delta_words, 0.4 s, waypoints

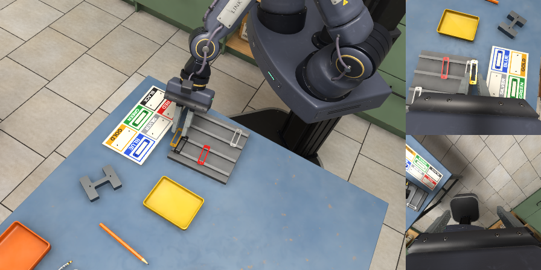R -13 524 901, 0 100 0, -32 0 95, 110. L 26 758 531, -17 87 -47, -93 1 36, 16. Camera 811, 9 82 56, 99 -11 0

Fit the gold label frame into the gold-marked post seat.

R right 0 L left 95 up 3 away 4 cw 4 close 3
